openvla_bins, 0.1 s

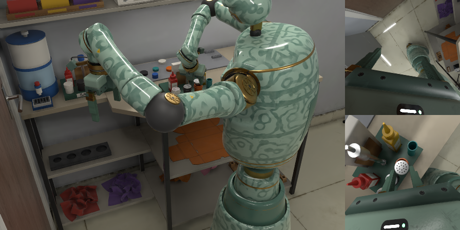R 111 -155 1646, 24 44 86, 92 19 -35, 37. L -195 -24 1061, 3 83 56, 39 -52 76, 110. Base. Camera 889, -3 -83 -56

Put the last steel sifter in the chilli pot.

129 128 130 128 128 128 82 128 128 128 128 128 128 255 128 128 128
